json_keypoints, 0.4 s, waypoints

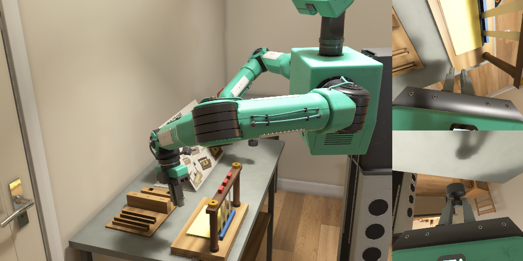R 257 -387 146, -69 -13 -71, 19 -98 0, 21. L 544 182 148, -17 16 -97, -69 69 23, 14. Base. Camera 424 1290 802, 5 -94 -35, -100 -4 -3
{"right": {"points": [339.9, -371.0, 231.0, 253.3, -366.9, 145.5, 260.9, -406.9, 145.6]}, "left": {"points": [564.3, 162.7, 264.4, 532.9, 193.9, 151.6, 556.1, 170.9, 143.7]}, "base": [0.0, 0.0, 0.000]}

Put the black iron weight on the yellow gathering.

{"right": {"points": [394.7, -273.5, 265.4, 309.9, -265.2, 180.4, 310.3, -285.2, 180.4]}, "left": {"points": [538.3, 272.2, 292.1, 525.3, 288.1, 172.7, 546.2, 261.7, 171.7]}, "base": [0.0, -0.1, 0.000]}
